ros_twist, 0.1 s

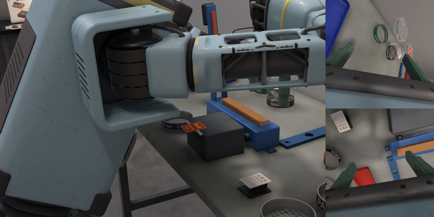R 418 -110 173, 0 0 -100, 0 100 0, 110. L 536 380 128, 75 -37 -55, 16 -70 69, 110. Base. Camera -130 -913 527, 31 88 -37, 93 -36 -6

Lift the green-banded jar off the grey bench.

right_twist: {linear: {x: 0.000, y: 0.000, z: 0.000}, angular: {x: 0.00, y: 0.00, z: 0.00}}
right_gripper: {position: 0.110}
left_twist: {linear: {x: 0.110, y: -0.074, z: -0.068}, angular: {x: 0.80, y: -1.01, z: -0.58}}
left_gripper: {position: 0.110}
cmd_vel: {linear: {x: 0.000, y: 0.000}, angular: {z: 0.00}}
